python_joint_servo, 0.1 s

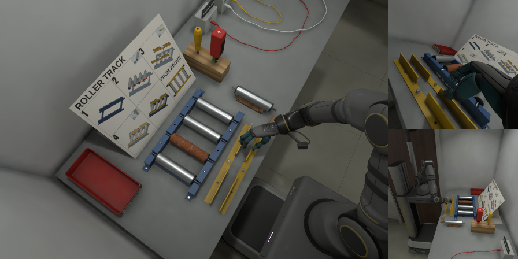R joints 36 34 -15 126 -104 -69 47, 357 -105 88, 7 45 -89, 86 42 28, 22, tips 13 22 104, 20 57 105, 5 57 105. Torso joints 556. Base. Camera 402 176 813, 19 -30 -94, -84 -54 0
arm.servo_j([0.637, 0.590, -0.257, 2.201, -1.809, -1.197, 0.815])
arm.gripper.move(0.022)
arm.move_thumb(0.013, 0.022, 0.104)
arm.move_index(0.020, 0.057, 0.105)
arm.move_middle(0.005, 0.057, 0.105)
torso.move(0.556)
base.move(0.000, 0.000, 0.000)

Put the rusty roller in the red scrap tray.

arm.servo_j([0.636, 0.591, -0.256, 2.199, -1.809, -1.196, 0.817])
base.move(0.002, 0.000, 0.000)
